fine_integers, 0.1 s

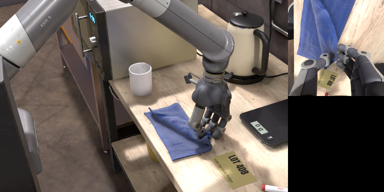R 84 -595 928, -4 10 -99, 35 -93 -11, 8, tips 0 -18 176, 30 13 178, 0 13 178, -30 13 178. Camera -773 -164 1729, 79 -22 -58, -31 -95 -5
8390,-59514,92780,-29869,-5374,287,792,0,-1815,17562,3034,1311,17805,0,1307,17810,-3034,1302,17793

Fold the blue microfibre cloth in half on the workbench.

8397,-59569,92678,-29907,-5383,279,0,0,-880,17167,3034,711,17605,0,708,17610,-3034,701,17593
